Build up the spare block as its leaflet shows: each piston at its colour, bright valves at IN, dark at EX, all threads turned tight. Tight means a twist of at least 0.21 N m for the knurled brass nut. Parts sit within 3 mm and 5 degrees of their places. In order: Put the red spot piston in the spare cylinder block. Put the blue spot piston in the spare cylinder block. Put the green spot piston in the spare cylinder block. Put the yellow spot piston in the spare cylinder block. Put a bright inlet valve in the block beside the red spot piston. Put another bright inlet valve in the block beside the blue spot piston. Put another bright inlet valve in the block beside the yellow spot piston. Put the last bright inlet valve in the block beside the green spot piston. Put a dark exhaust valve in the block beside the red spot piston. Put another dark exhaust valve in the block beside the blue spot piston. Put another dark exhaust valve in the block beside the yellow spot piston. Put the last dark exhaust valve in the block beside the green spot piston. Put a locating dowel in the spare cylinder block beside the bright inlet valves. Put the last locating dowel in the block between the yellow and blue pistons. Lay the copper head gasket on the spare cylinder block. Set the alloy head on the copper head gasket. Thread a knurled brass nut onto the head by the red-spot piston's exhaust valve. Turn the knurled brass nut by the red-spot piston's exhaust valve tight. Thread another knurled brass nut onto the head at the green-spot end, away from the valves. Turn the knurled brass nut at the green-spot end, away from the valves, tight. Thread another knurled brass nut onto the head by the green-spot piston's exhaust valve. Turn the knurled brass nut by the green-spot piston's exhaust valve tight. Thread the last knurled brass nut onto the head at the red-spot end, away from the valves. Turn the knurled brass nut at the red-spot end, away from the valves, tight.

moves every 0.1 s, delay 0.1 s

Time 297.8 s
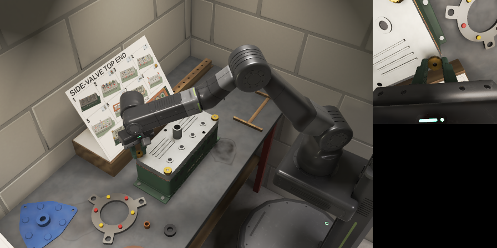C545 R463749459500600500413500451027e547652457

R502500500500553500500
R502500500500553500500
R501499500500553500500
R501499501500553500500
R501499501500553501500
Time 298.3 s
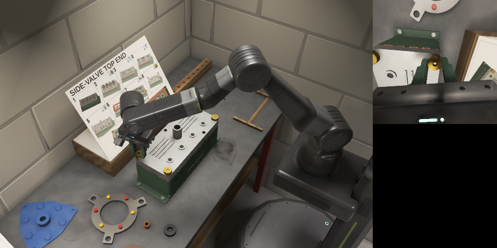C545 R463749459500600500413500549027e547652457

R501499501500550500500
R501499500500531500500
hold
R501499501500502500500
hold
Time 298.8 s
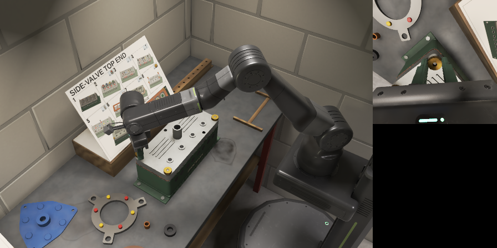C545 R463749459500600500462500593027e547652457

hold
R501499501500500501510
R501499501500500501508
hold
hold
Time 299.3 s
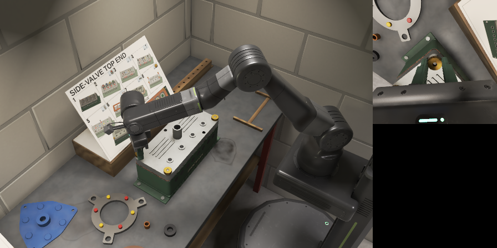C545 R463749459500600500463500593032e547652457

R502499500500496500500
R502499499500476500500
R501499500500456500500
R501499500500447500500
R501499500500445500500
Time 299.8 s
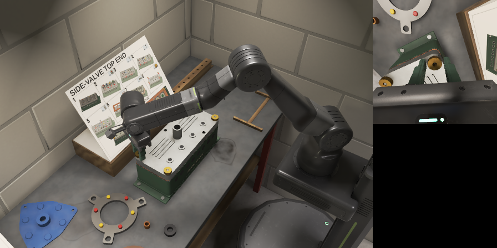C545 R463750459500600500434500575035e547652457

R502499500500445500500
R502499501500445500500
R501499501500445500500
R501499500500445500500
R501499500500445500500
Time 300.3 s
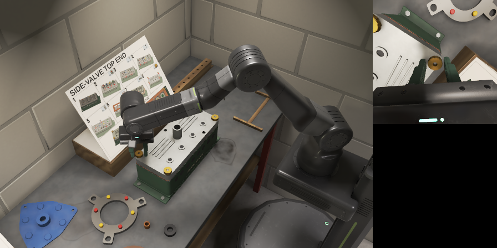C545 R463750459500600500402500480035e547652457

R502498500500445500500
R502498500500445500500
R501499500500446500500
R501499500500446500500
R501499501500445500500
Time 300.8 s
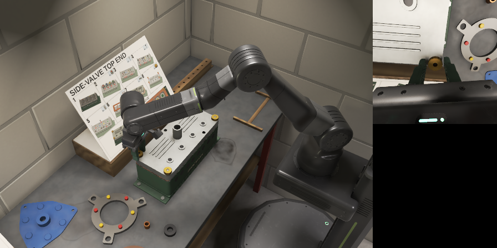C545 R463749459500600500468500405035e547652457

R501499501500445500500
R501499500500445500500
R502499500500445500500
R502499500500445500500
R501498500500445500500
